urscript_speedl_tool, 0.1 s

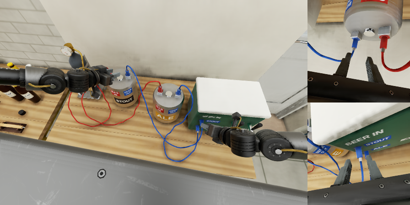R 259 640 249, -19 79 58, 95 30 -10, 36. L -200 537 497, 42 55 72, -86 -1 51, 37. Base. Camera 1599, 0 86 51, 100 0 0

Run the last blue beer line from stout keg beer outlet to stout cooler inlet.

speedl(in_tool([-0.001, -0.007, -0.122, 0.02, -0.01, -0.04]), a=5) # right
rq_move(101) # right
speedl(in_tool([-0.041, 0.071, -0.219, 0.00, 0.03, -0.02]), a=5) # left
rq_move(103) # left
set_base([0.000, 0.000, 0.00])
